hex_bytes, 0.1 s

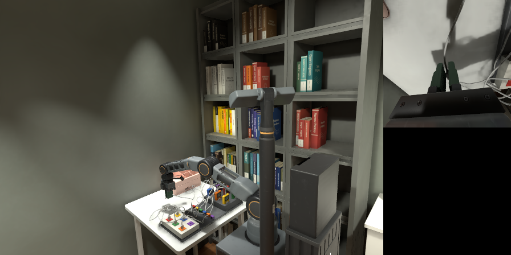R -190 683 1315, 0 100 0, 59 0 -80, 10. Base. Camera 762, -1 18 98, 100 6 0

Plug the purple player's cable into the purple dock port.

89A81E7D37FA80A5A5FFF800800800
